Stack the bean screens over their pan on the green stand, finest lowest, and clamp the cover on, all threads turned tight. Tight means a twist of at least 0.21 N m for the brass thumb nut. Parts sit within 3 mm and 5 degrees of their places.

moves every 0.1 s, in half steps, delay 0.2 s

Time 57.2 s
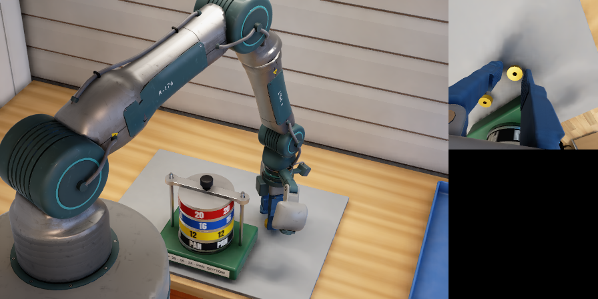C537 R536799569499600500524500403038e507649538

R497504500
hold
hold
R499496499501500499462
hold
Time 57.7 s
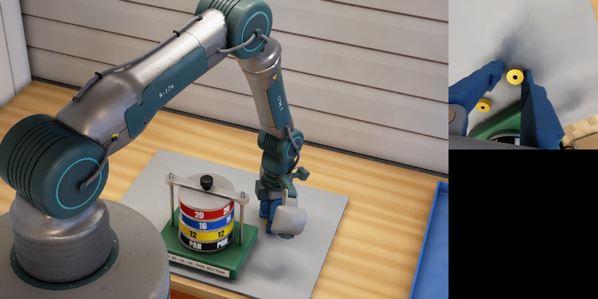C537 R536801569500600500524500403038e507651538

R499496499500500500500
hold
hold
hold
hold
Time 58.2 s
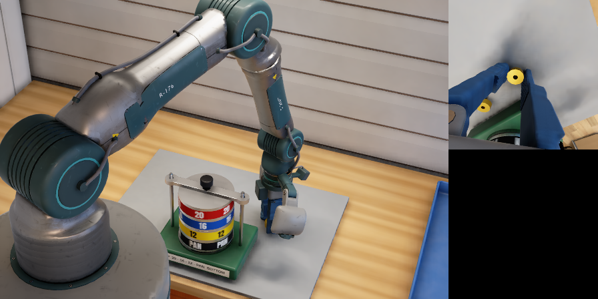C537 R536801569500600500524500403028e507651538

hold
R497484497
R497466497
R497438497500498500500
R496414496500496500500
R493400493500492500500
R491396487500490500500
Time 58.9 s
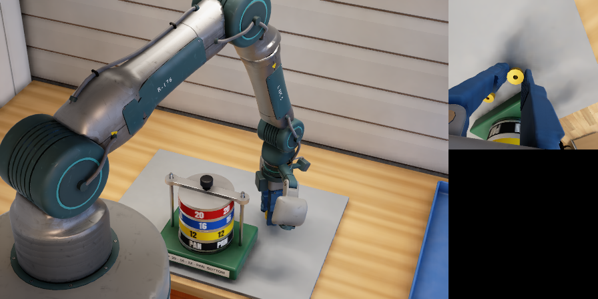C537 R536792569500600500525500403028e506644537

R487398480500488500500
R481402474499488501500
R474410466499488501500
R472420461499488501500
R465432453499488501500
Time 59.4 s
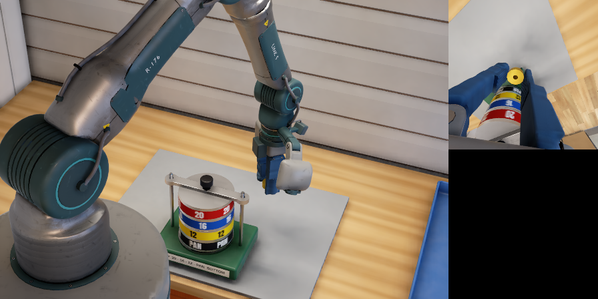C537 R532763563500600500536500407028e497617527

R461440446499490501500
R454444439500490500500
R452448433500490500500
R456460440500492500500
R465476453499496501500
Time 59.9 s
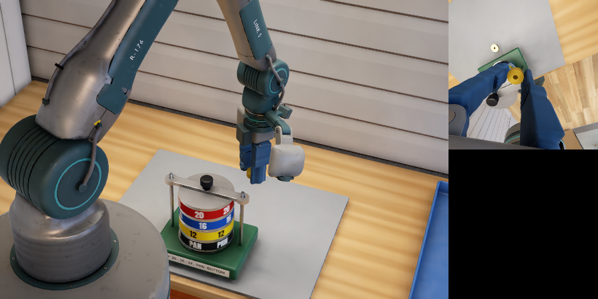C537 R521747549501600501545500411028e488599515

R481490474
R493498490
R497500497
hold
hold
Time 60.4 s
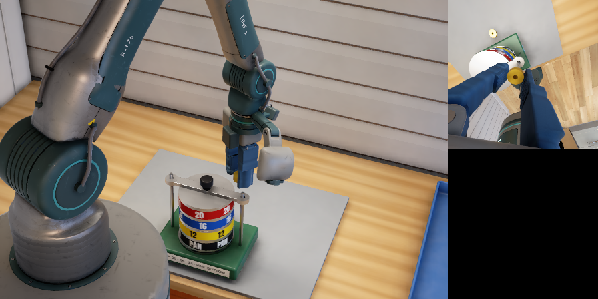C537 R516744542500600500547500412028e486595511

hold
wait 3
R504508502
R507518505
R507528505
R503530500
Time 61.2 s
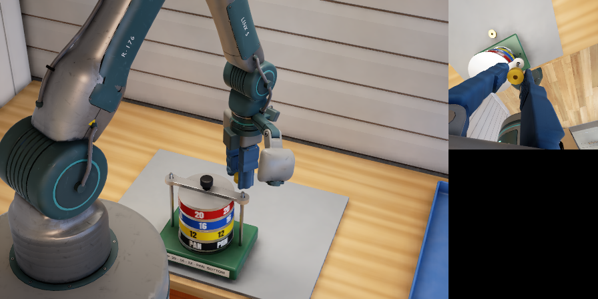C537 R517746543500600500547500412028e486596512

R500522500
R499514499
R497510497
R497510497
R497508497
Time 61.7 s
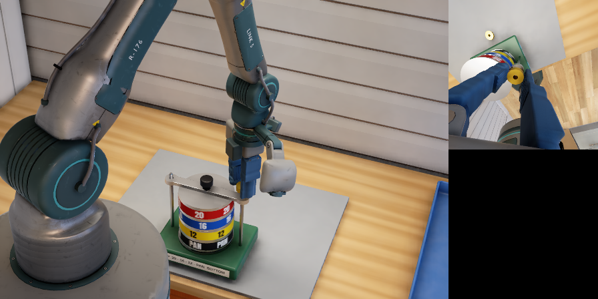C537 R518753544500600500547500412028e491601516

R499506499500504500500
R494502497500522500500
R492500497500546500500
R489500497500574500500
R487500498500596500500
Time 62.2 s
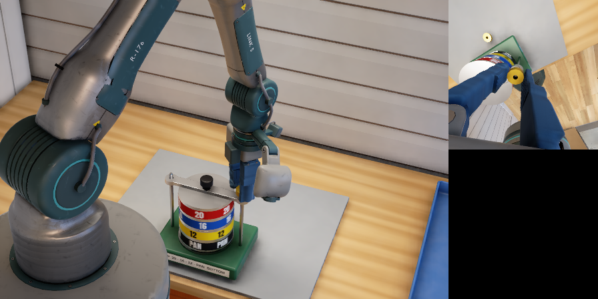C537 R518755543500600500536500407028e491603517

R484500501500608500500
R486500502500610500500
R487500507500610500500
R488500508500610500500
R490500510500610500500
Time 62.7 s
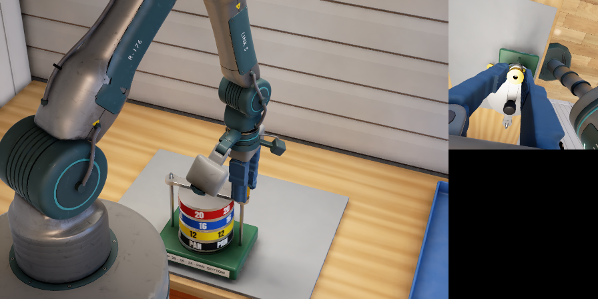C537 R515755544500600500447500415028e490602517

R492500512500610500500
R495500513501610499500
R498500513501610499500
R501500513501608499500
R505500512501608499500
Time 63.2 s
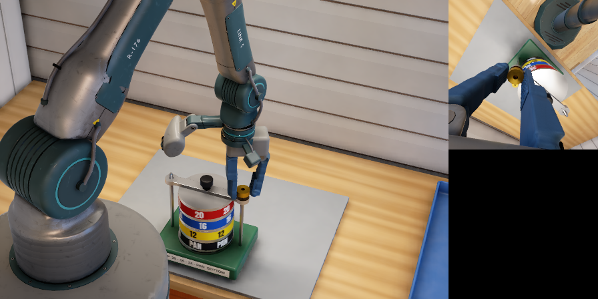C537 R513755547500600499401500512028e488603519

R507500510501610499500
R510500507500610497500
R511500506500610497500
R511500503500610497500
R513500499499610499500
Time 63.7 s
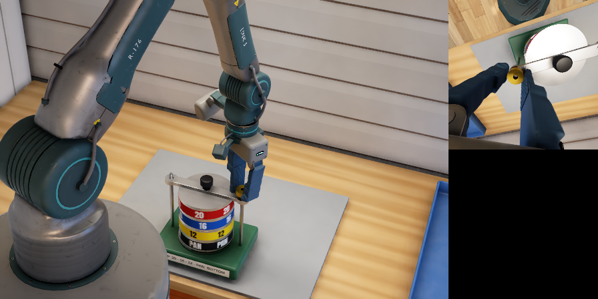C537 R515755550499600500450499587028e489603520

R513500496499610499500
R512500495497610497500
R512500492497610497500
R509498489496610498500
R508498488497610500500
